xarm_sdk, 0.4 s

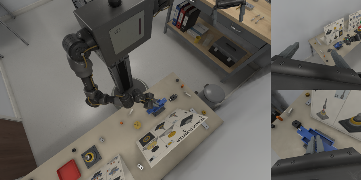R 455 -34 924, 52 46 -72, 66 -75 0, 7. L 419 448 1351, 67 -52 -53, -70 -69 -20, 110. Base. Camera 579 -297 1837, -33 22 -92, 64 77 -4
right.set_servo_cartesian([455.2, -33.5, 923.8, 180.0, -43.9, 41.6])
right.set_gripper_position(52)
left.set_servo_cartesian([419.2, 448.3, 1351.5, -159.2, -55.2, -62.6])
left.set_gripper_position(850)
base.move(0.0, 0.0, 0.0)

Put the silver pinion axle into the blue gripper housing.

right.set_servo_cartesian([455.3, -33.2, 919.2, 179.9, -43.9, 41.6])
right.set_gripper_position(0)
left.set_servo_cartesian([419.8, 448.3, 1351.2, -159.2, -55.2, -62.6])
